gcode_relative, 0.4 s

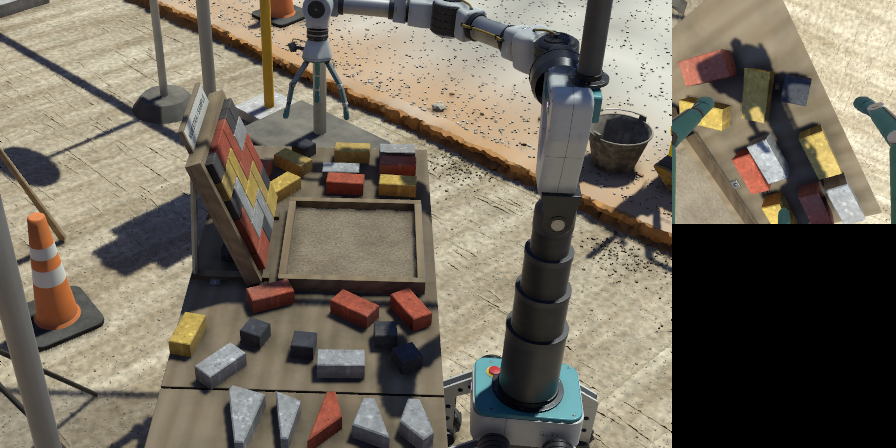R 642 -406 1011, 0 18 -98, -80 -59 -11, 175, tips 0 -96 200, 83 48 200, -83 48 200. Base. Camera 312 1935 2288, 10 -81 -58, -99 -12 0

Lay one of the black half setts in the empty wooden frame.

G91 G1 X16.4 Y-25.4 Z12.3 A-5.9 B-0.5 C11.6 S174.9
